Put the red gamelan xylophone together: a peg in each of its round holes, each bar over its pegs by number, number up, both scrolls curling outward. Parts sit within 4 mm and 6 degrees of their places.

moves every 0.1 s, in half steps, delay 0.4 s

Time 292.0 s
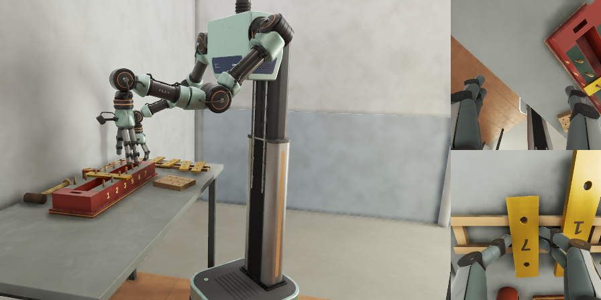C511 R385605705503600500599497484039t500471645i512527646m488527647e453511722 L421557519500600500447500585126t500575645i512426647m488426647e491512554

hold
R502484501
R502468501
R500452500
R501436498
R502420501
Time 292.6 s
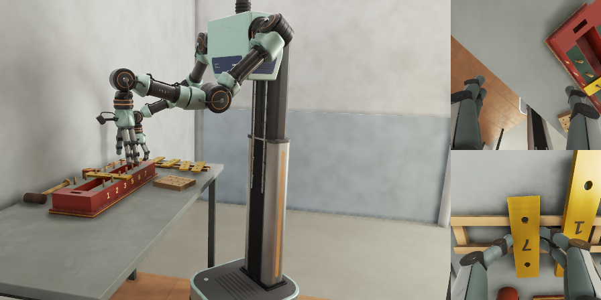C511 R385604705503600500599497483038t500472645i512527646m488527647e453510722 L421557519500600500447500585126t500575645i512426647m488426647e491512554

R502410499500502500500
R504414487500516500500
R506424473500532500500
R510442453498546499500
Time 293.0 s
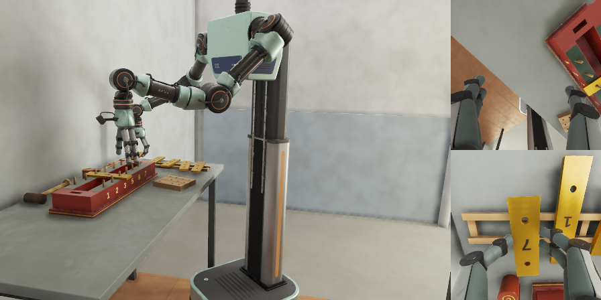C511 R385592705502600500599498484038t500472645i512527646m488527647e452501730 L421557519500600500447500585126t500575645i512426647m488426647e491512554

R514462433498554499500
R517476413500560500500
R520484399500562500500
R519490393499560502500
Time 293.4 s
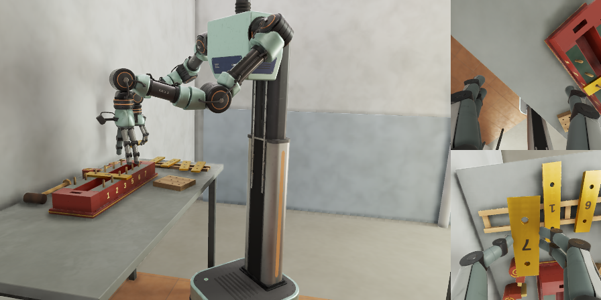C511 R386578700502600499593497464038t500472645i512527646m488527647e447486737 L421557519500600500447500585126t500575645i512426647m488426647e491512554

R520494391499558502500
R521496387500558500500
R522496385500560500500
R521496389500558500500
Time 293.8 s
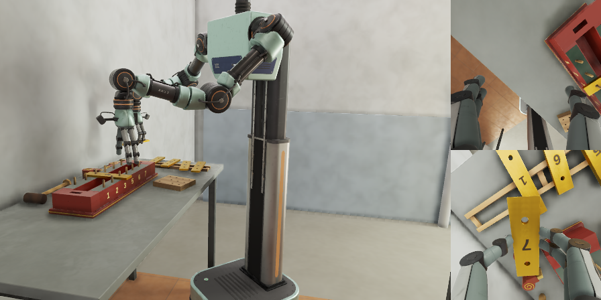C511 R389575680502600498569498427038t500472645i512527646m488527647e451503728 L421557519500600500447500585126t500575645i512426647m488426647e491512554

R520496391499558502500
R519496395499556502500
R518496403499552502500
R517498422498546499500
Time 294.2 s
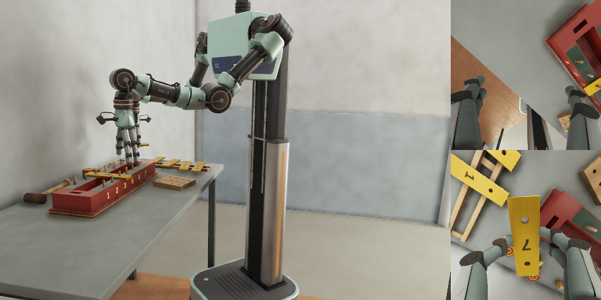C511 R392575656501600498531498405038t500472645i512527646m488527647e456523704 L421557519500600500447500585126t500575645i512426647m488426647e491512554

R514502439498540499500
R509508455499528502500
R508512465499518502500
R507516477
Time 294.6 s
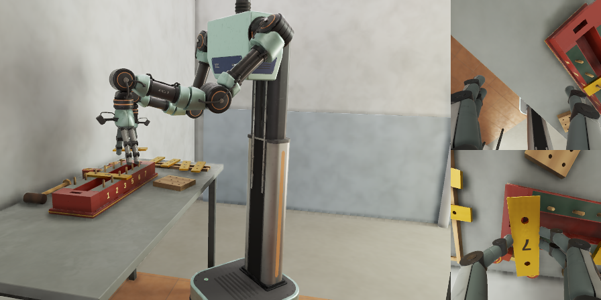C511 R395575635500600497493497400038t500472645i512527646m488527647e461531681 L421557519500600500447500585126t500575645i512426647m488426647e491512555

R505518485
R504512493
hold
hold
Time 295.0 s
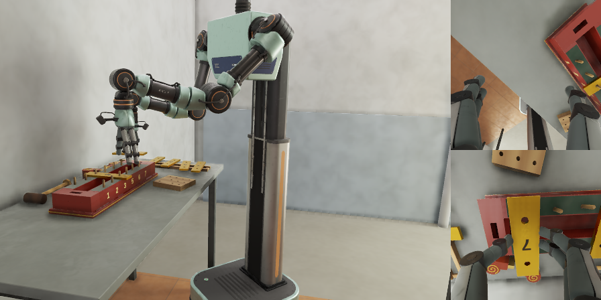C511 R397578627499600497478497403038t500472645i512527646m488527647e464533672 L421557519500600500447500585126t500575645i512426647m488426647e491512555

R502496501
hold
hold
hold
hold
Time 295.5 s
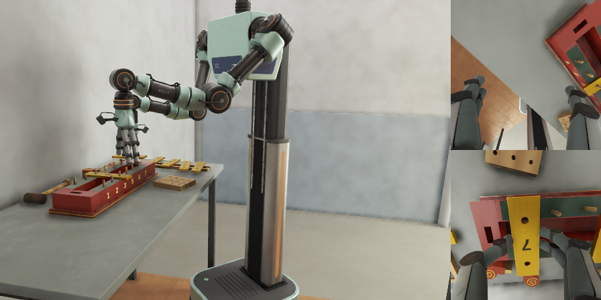C511 R397581626499600497478497402038t500472645i512527646m488527647e464533670 L421557519500600500447500585126t500575645i512426647m488426647e491512555

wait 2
R502496501501500502500
R504502501503500505500
R504506501503500505500
R504506501503500505500
R501504502
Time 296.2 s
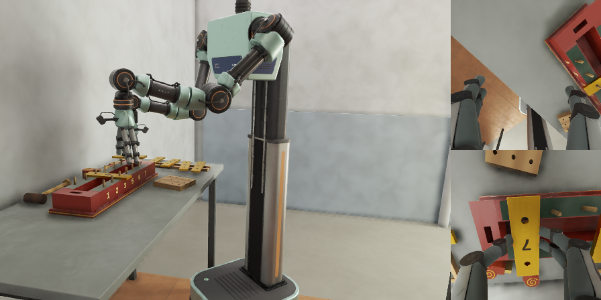C511 R397581626499600497478497402038t500472645i512527646m488527647e464533670 L421557519500600500447500585126t500575645i512426647m488426647e491512554

R502506501
R500506500
R502506501
R502506501
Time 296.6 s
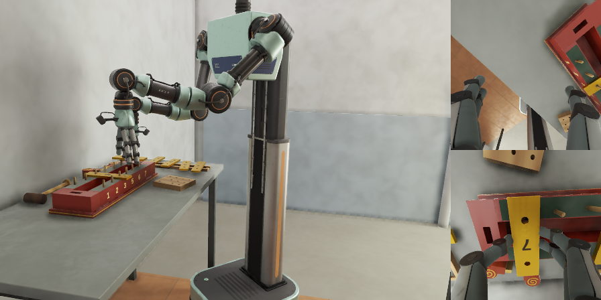C511 R397583627496600499478498402038t500472645i512527646m488527647e467533670 L421557519500600500447500585126t500575645i512426647m488426647e491512555

R502506501
R502506499
R502506501
R504506501
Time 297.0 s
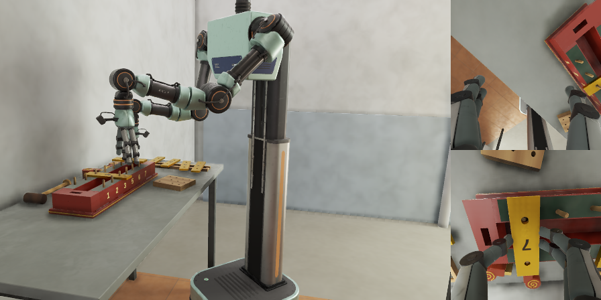C511 R397585627496600499478498402038t500472645i512527646m488527647e467533670 L421557519500600500447500585126t500575645i512426647m488426647e491512554

R504506501
R502506499
R502506501
R502504501
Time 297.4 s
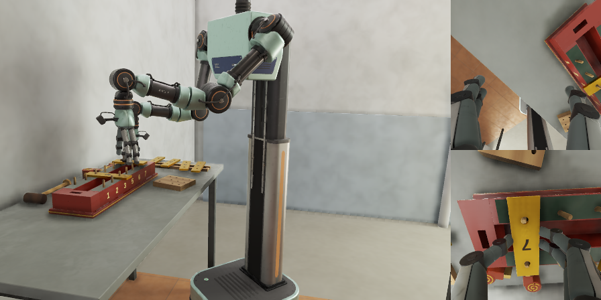C511 R397588627496600499478498402038t500472645i512527646m488527647e467533670 L421557519500600500447500585126t500575645i512426647m488426647e491512554

R504504501
R504502501
hold
hold
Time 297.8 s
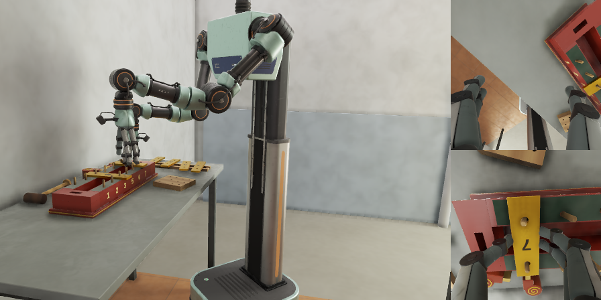C511 R397590627496600499478498402038t500472645i512527646m488527647e467533669 L421557519500600500447500585126t500575645i512426647m488426647e491512554

R502502501t500513497i500490498m500489498
Rt500501500i500499500m500499500
R502500501t500499500i500501500m500502500
Rt500498500i500503500m500503500
Rt500497500i500504500m500504500
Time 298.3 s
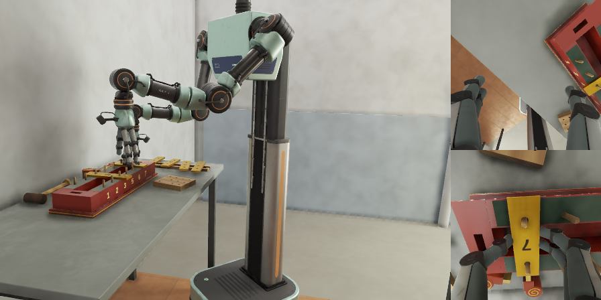C511 R397591627496600499478498402039t500472645i512527646m488527647e467533670 L421557519500600500447500585126t500575645i512426647m488426647e491512554

hold
hold
Rt500499500
Rt500499500
hold
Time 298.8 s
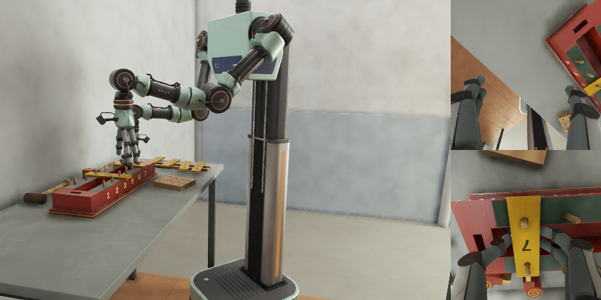C511 R397591627496600499478498402047t500468646i512532646m488532647e467533670 L421557519500600500447500585126t500575645i512426647m488426647e491512554

R502496501
hold
R502488501
R502476501
R502460501
R502444501
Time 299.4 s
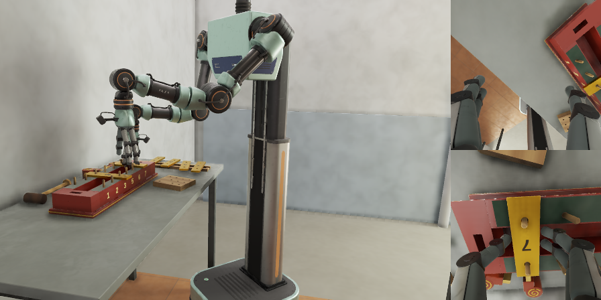C511 R397591627496600499478498402048t500467646i512532646m488532647e467533669 L421557519500600500447500585126t500575645i512426647m488426647e491512554

R502440501
R502448501
R502464501
hold
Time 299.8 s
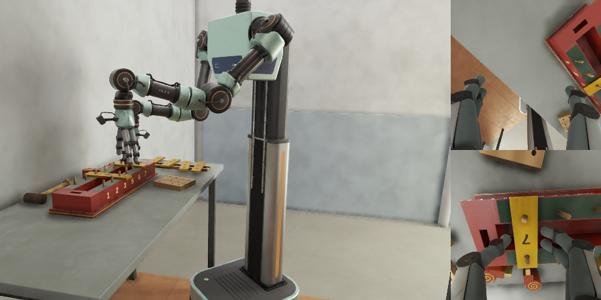C511 R397583627496600499478498402048t500467646i512532646m488532647e467533670 L421557519500600500447500585126t500575645i512426647m488426647e491512554

hold
hold
hold
hold
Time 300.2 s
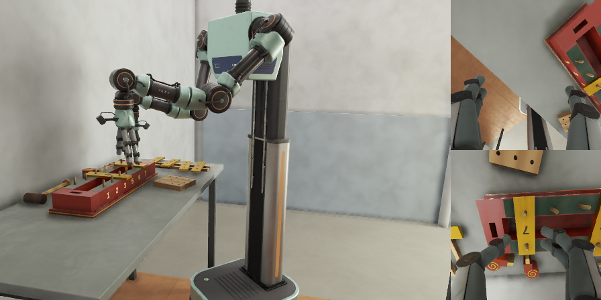C511 R397575627496600499478498402048t500467646i512532646m488532647e465533670 L421557519500600500447500585126t500575645i512426647m488426647e491512554

hold
R500500500
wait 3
B501503499
B505510494
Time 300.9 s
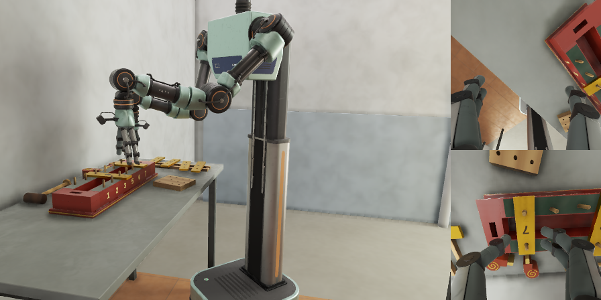C511 R397576627496600499478498402048t500467646i512532646m488532647e465533669 L421557519500600500447500585126t500575645i512426647m488426647e491512554

B510521488
B515532482
B520542476
B523549472
B526555469
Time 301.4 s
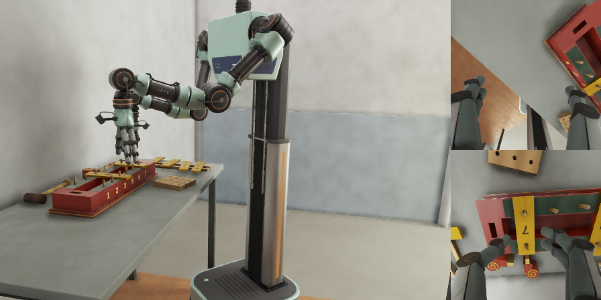C511 R397576626496600499477498403048t500467646i512532646m488532647e466533666 L419556517500600500448500586126t500575645i512426647m488426647e490512551

R503498503 B528558467
B528558466
B528558466
B527555468
